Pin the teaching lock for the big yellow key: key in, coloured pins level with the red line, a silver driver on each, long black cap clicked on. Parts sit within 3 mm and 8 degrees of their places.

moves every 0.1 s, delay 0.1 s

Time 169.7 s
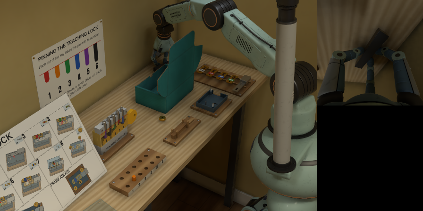C535 R510770723501599514431490572023t500476646i515510645m487510646e558677650

Rt500529484i478484483m524481479
R499499500t500530483i481484483m520482481
R500492499t500528485i481484484
R500483498
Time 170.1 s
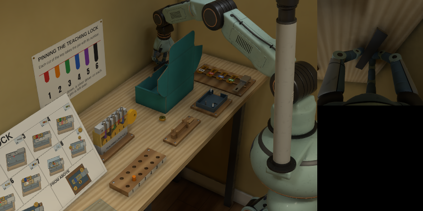C535 R510769723500599514431490572013t500477646i506509641m495509642e558676649

R499471495
R498463490499501500500
R494460478499500500500
R489462466499499500500
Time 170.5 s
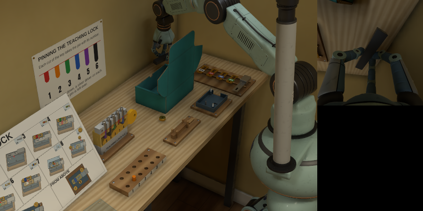C535 R509757719500599514432490573013t500477646i506509641m495509642e559670647

R485472456499499500500
R483484449498498499500
R482489447498497499500
R481490447497497500500
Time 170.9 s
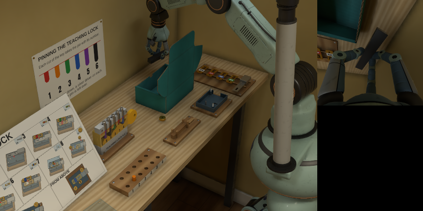C535 R502746699500599512430491571013t500477646i506509641m495509642e559655635

R481491447497497500500
R481491446497497499500
R481492446497497499500
R481492446497496500500
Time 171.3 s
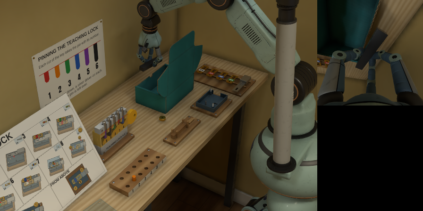C535 R493742673500600509426494567013t500477646i506509641m495509642e557645621

R482491447497496500500
R482491446497496500500
R481491445497497500500
R481491447497497500500
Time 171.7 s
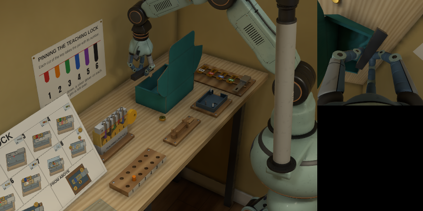C535 R486738652500600506423496563013t500477646i506509641m495509642e556641613

R481491447497496500500
R481491447497497500500
R482491447497497500500
R481492445497497500500
